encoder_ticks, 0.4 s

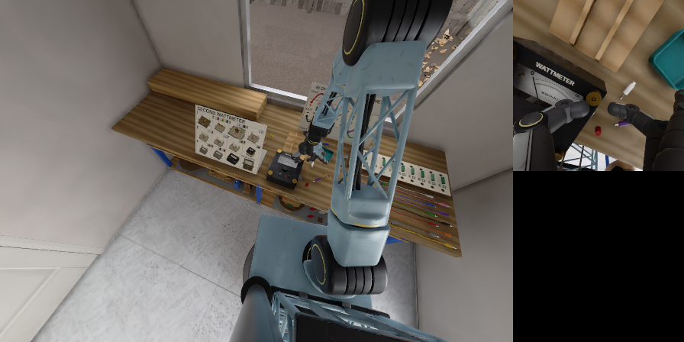R joints -13 38 -8 124 17 19 63, 585 53 833, 0 1 -100, 29 -96 -1, 28, tips 0 -27 158, 30 125 157, 0 25 160, -30 122 159. Torso joints 528. Base. Camera 5 215 1662, 48 10 -87, 20 -98 0
1902,2485,1952,3455,2243,2263,2765,28,0,-27,158,30,125,157,0,25,160,-30,122,159,528,0,0,2048

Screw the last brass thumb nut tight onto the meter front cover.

1919,2493,1986,3429,2165,2276,2647,21,0,-22,158,30,124,157,0,21,160,-30,125,157,528,0,0,2048
